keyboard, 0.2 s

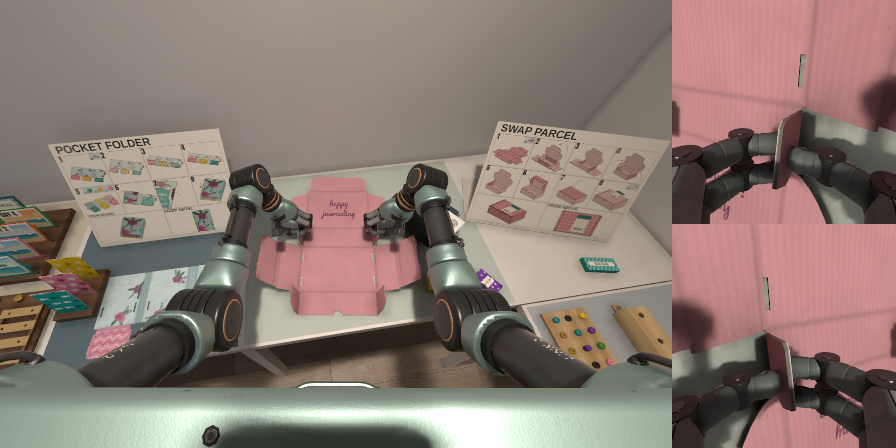R 113 701 439, -41 91 -1, -91 -41 1, 0, tips 0 -10 129, 12 7 130, -12 7 130. L -101 701 439, 41 91 -2, -91 41 0, 0, tips 0 10 129, 12 -6 130, -12 -7 130. Base. Head 0 56. Camera 1545, 0 83 56, 100 0 0

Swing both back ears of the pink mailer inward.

R> r1 s6 i9 j1 L> r1 s6 i9 l1
